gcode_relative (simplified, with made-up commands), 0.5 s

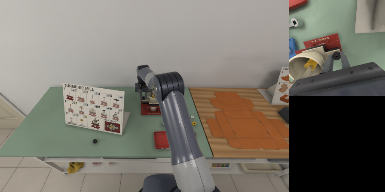R 639 234 134, 0 0 -100, -15 99 0, 25. Base. Camera 22 163 781, 70 7 -71, 11 -99 0

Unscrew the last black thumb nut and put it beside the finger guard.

G91 G1 X0.0 Y0.4 Z0.0 A-0.4 B0.0 C0.2 S39.6
